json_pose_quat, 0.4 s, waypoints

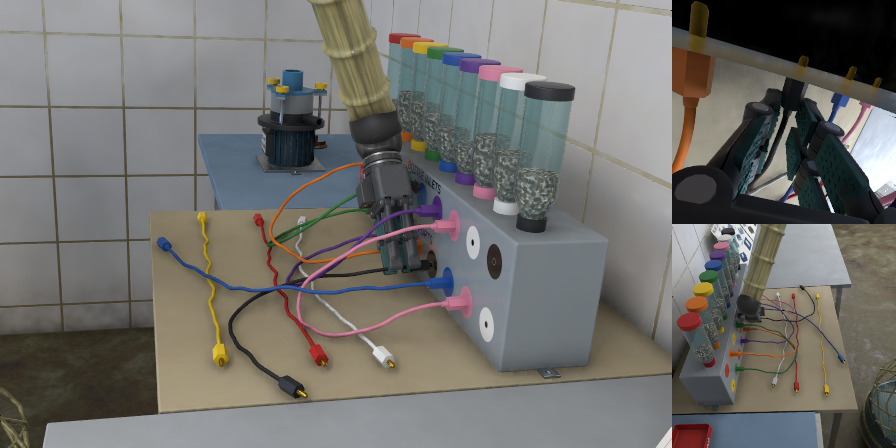R 829 -264 52, 1 -59 -81, -9 -80 59, 17. Base. Camera 327 -1335 503, 32 89 -32, 94 -32 5
{"arm": {"position": [0.829, -0.264, 0.052], "rotation": [0.312, 0.949, -0.041, 0.018], "gripper": 0.017}, "base": [0.000, 0.000, 0.000]}

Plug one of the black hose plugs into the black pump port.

{"arm": {"position": [0.846, -0.266, 0.054], "rotation": [0.310, 0.949, -0.034, 0.042], "gripper": 0.009}}
